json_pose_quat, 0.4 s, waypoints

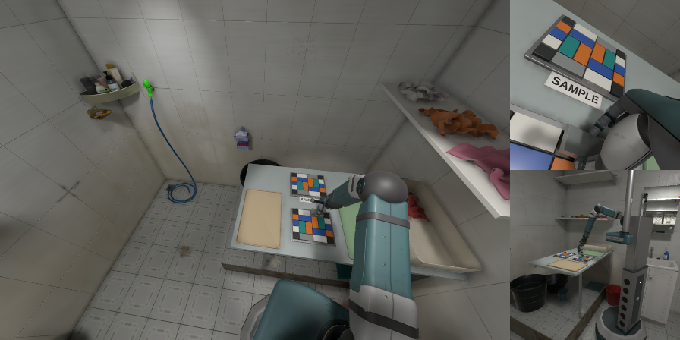R 602 139 910, -24 5 -97, 97 8 -23, 19, tips 15 22 124, 16 68 126, 6 44 66. Base. Camera 9 212 1790, 58 34 -74, 50 -86 0
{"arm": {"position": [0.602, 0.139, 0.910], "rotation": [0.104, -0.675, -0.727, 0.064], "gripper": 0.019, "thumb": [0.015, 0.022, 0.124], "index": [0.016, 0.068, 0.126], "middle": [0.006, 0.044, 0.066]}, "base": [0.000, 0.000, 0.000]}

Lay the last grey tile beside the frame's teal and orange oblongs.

{"arm": {"position": [0.603, 0.137, 0.910], "rotation": [0.103, -0.675, -0.728, 0.063], "gripper": 0.004, "thumb": [0.015, 0.026, 0.123], "index": [0.016, 0.064, 0.125], "middle": [0.007, 0.044, 0.067]}, "base": [0.000, 0.000, 0.001]}
